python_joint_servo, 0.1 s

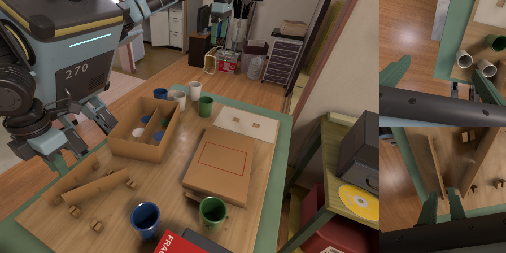R joints 138 79 -105 133 -87 89 -36, 372 -344 101, 1 0 -100, 100 0 1, 20. L joints 155 54 -107 94 111 -100 39, 507 339 266, 0 0 -100, 0 -100 0, 110. Torso joints 360. Base. Camera 763 -464 477, -32 70 -64, 90 44 4
right.servo_j([2.406, 1.375, -1.836, 2.320, -1.515, 1.553, -0.633])
right.gripper.move(0.020)
left.servo_j([2.706, 0.949, -1.861, 1.644, 1.930, -1.754, 0.678])
left.gripper.move(0.110)
torso.move(0.360)
base.move(0.000, 0.000, 0.000)

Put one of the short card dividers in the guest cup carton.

right.servo_j([2.364, 1.374, -1.853, 2.322, -1.552, 1.515, -0.629])
